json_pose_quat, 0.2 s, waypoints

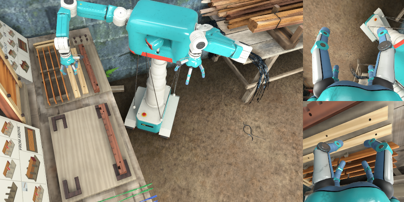R 416 -485 122, 0 2 -100, 89 -46 -1, 68, tips 0 -40 123, 40 0 123, 0 41 123, -41 0 123. L 415 235 344, 0 0 -100, 0 -100 0, 126, tips 0 73 123, 73 0 123, 0 -73 123, -73 0 123. Base. Camera 1301 212 1253, -58 -11 -81, -26 96 6
{"right": {"position": [0.416, -0.485, 0.122], "rotation": [0.006, -0.854, -0.520, -0.004], "gripper": 0.068, "thumb": [0.000, -0.040, 0.123], "index": [0.040, 0.000, 0.123], "middle": [0.000, 0.041, 0.123], "ring": [-0.041, 0.000, 0.123]}, "left": {"position": [0.415, 0.235, 0.344], "rotation": [0.001, -1.000, 0.002, 0.001], "gripper": 0.126, "thumb": [0.000, 0.073, 0.123], "index": [0.073, 0.000, 0.123], "middle": [0.000, -0.073, 0.123], "ring": [-0.073, 0.000, 0.123]}, "base": [0.000, 0.000, 0.000]}

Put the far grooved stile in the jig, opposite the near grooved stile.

{"right": {"position": [0.418, -0.485, 0.122], "rotation": [0.006, -0.854, -0.520, -0.003], "middle": [0.000, 0.042, 0.123], "ring": [-0.042, 0.000, 0.123]}, "left": {"position": [0.415, 0.235, 0.343]}, "base": [0.003, 0.001, -0.019]}
